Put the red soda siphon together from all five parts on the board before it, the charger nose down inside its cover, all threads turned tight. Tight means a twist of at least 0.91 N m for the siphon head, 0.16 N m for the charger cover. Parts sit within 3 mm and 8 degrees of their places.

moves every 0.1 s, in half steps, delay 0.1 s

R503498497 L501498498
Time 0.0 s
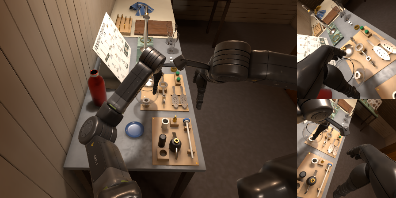C548 R545606360500600500512500599096t515488623i521606624m504606625r487607622l472604602e620566321 L515642409500600500488500401096t515512623i521394624m504394625r487393622l472396602e465634336

R501492496 L501492496
R501480496e499486497 L501478496e510490497
R502462494502500501500e498470495 L501458496502500501500e517476495
R502448494e497456490 L503446497e519462494
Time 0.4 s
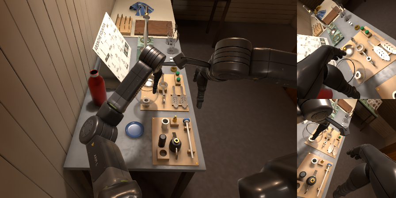C548 R545603360500600500512500599096t515488623i521606624m504606625r487607622l472604602e620565321 L514639409500600500488500401096t515512623i521394624m504394625r487393622l472396602e466633336

R502442494e495454490 L503440497e518456496
R503446499e495456492 L503446497e517458495
R502454501e498458495 L501452498e513460494
R502458501e498458495 L503458499e511460493
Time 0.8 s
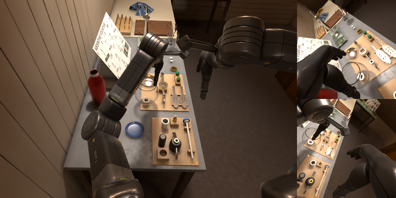C548 R545592360500600501512499599096t515488623i521606624m504606625r487607622l472604602e619556319 L515628408500600501488501401096t515512623i521394624m504394625r487393622l472396602e469625335

R503454499e498456495 L500454500e510458495
R503454497e497458497 L501456498e510460495
R503456497500500500500e499458497 L503456497e510462495
R503458499e498460499 L503458497500500500500e512462496
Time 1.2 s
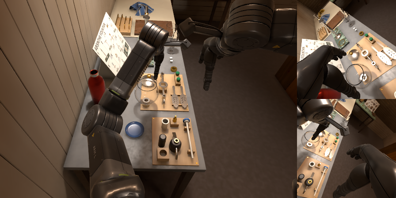C548 R545584360500600500512500599096t515488623i521606624m504606625r487607622l472604602e619547317 L514619409500600500488500401096t515512623i521394624m504394625r487393622l472396602e471617334

R503466499e499462502 L503466499e510466495
R501478498e499474502 L501478498e510480495
Le510496497
L501498496
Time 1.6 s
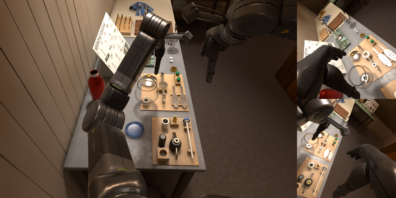C548 R545578360500600500512500599096t515488623i521606624m504606625r487607622l472604602e619540317 L515614409500600500488500401096t515512623i521394624m504394625r487393622l472396602e473610333

hold
hold
hold
hold
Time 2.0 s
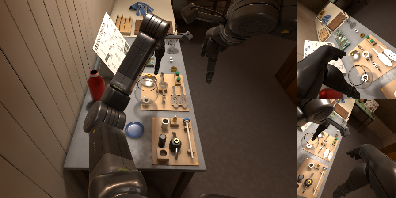C548 R545578360500600500512500599096t515488623i521606624m504606625r487607622l472604602e619540317 L515614409500600500488500401096t515512623i521394624m504394625r487393622l472396602e474611333

B500498503
B501494509
B502490515
B502486522
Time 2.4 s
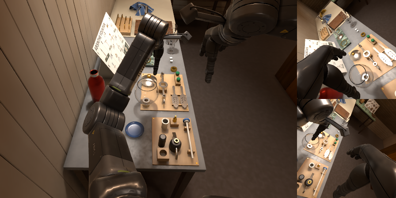C548 R544578360500600500510500599096t515488623i521606624m504606625r487607622l472604602e619540318 L513614408500600500490500401096t515512623i521394624m504394625r487393622l472396602e474611332

B503482528
B504478534
B505474539
B505471545
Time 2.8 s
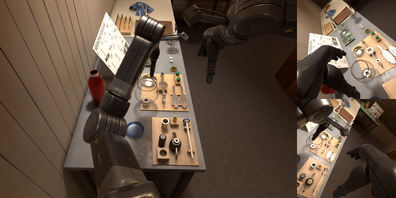C548 R543578359500600500501500600096t515488623i521606624m504606625r487607622l472604602e622540324 L508614405500600500499500400096t515512623i521394624m504394625r487393622l472396602e476611326

B506468550
B507464555
B508461560
B508458565
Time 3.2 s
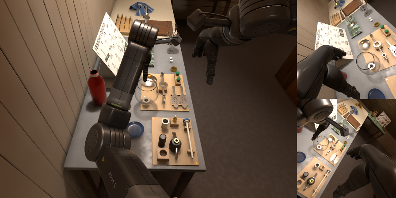C548 R541578358500600500486500599096t515488623i521606624m504606625r487607622l472604602e624540335 L499614397500600500514500401096t515512623i521394624m504394625r487393622l472396602e479611315

B509456569
B510454572
B510452575
B510450578
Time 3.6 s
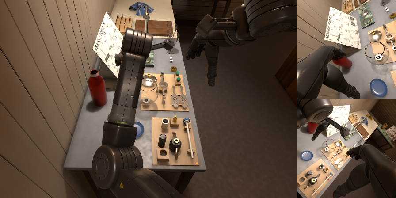C548 R539578356500600500465500594096t515488623i521606624m504606625r487607622l472604602e624540350 L490614385500600500535500406096t515512623i521394624m504394625r487393622l472396602e487611301

B511449580
B512448582
B512446584
B512445585
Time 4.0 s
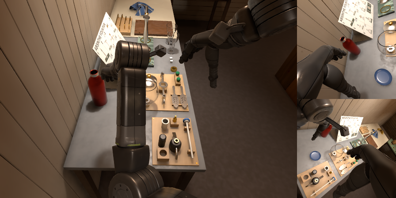C548 R536578352500600500444500583096t515488623i521606624m504606625r487607622l472604602e621540367 L481614369500600500557500418096t515512623i521394624m504394625r487393622l472396602e499611287

B512445585
B512445585
B512445586
L502498501 B512446585
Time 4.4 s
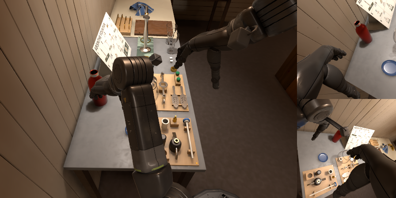C548 R535578349500600500424500565096t515488623i521606624m504606625r487607622l472604602e613540385 L478614351500600500576500435096t515512623i521394624m504394625r487393622l472396602e516611276

B512447583
B512448581
B511449579
B510451576
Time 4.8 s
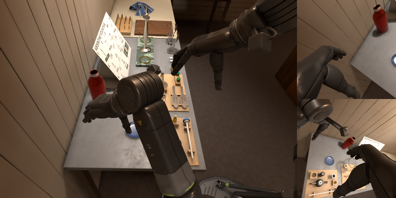C548 R534578345500600500410500544096t515488623i521606624m504606625r487607622l472604602e601540399 L478614333500600500590500456096t515512623i521394624m504394625r487393622l472396602e534611270

B510453573
B510456569
B509458566
B508461562
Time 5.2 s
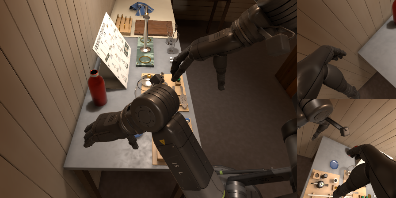C548 R535578342500600500403500524096t515488623i521606624m504606625r487607622l472604602e588540409 L483614318500600500597500476096t515512623i521394624m504394625r487393622l472396602e551611268

B507463557
B506466552
B505470546
B505474541
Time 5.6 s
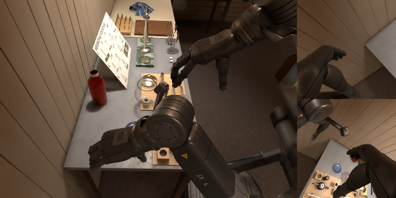C548 R535578339500600500400500508096t515488623i521606624m504606625r487607622l472604602e576540415 L488614307500600500600500492096t515512623i521394624m504394625r487393622l472396602e564611269

B504477536
B503481529
B503485524
B502489517
